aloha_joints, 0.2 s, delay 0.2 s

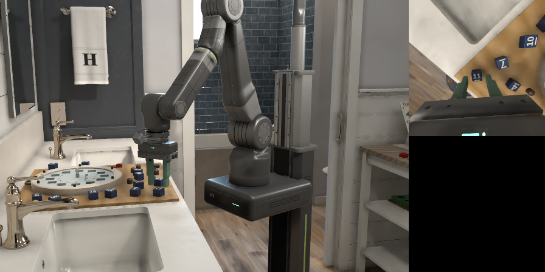R joints -12 27 108 0 44 -17, 435 11 957, 0 0 -100, 47 -88 0, 41. Torso joints 488. Base. Camera 1070 1091 1315, -59 -79 -17, -80 60 0
[-0.202, 0.477, 1.890, 0.004, 0.773, -0.288, 0.37, 0.488, 0.000, 0.000, 0.000]

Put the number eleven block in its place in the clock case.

[-0.204, 0.506, 1.900, 0.005, 0.734, -0.286, 0.37, 0.488, 0.000, 0.000, 0.000]
